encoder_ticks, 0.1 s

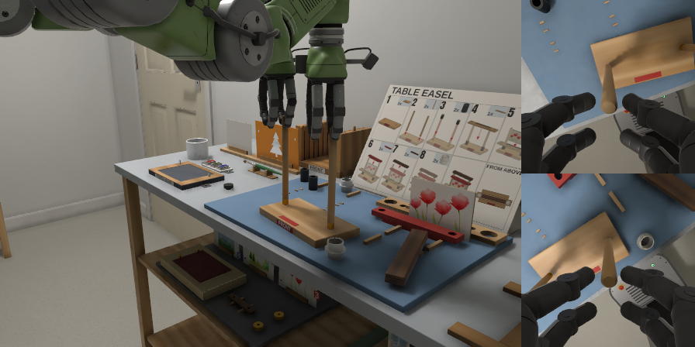R joints -19 -1 59 57 63 -152 -150, 506 -48 227, 0 0 -100, -61 -80 0, 22, tips 19 -19 147, 18 19 147, -18 19 146, -18 -19 146. L joints -11 -9 87 25 46 -128 124, 524 108 226, 0 0 -100, -41 -91 0, 23, tips 19 20 146, 18 -19 146, -18 -19 146, -18 19 146. Torso joints 790. Base. Camera -61 -593 381, 58 76 -29, 79 -62 -2
1828,2032,2715,2695,2770,321,341,22,19,-19,147,18,19,147,-18,19,146,-18,-19,146,1918,1942,3032,2337,2573,586,3453,23,19,20,146,18,-19,146,-18,-19,146,-18,19,146,790,0,0,2048

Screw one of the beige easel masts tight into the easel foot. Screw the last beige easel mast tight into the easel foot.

1828,2033,2715,2695,2770,321,342,21,19,-17,147,18,17,147,-18,17,146,-18,-17,146,1917,1940,3033,2337,2573,586,3453,22,19,17,146,18,-17,146,-18,-17,146,-18,17,146,790,0,0,2048
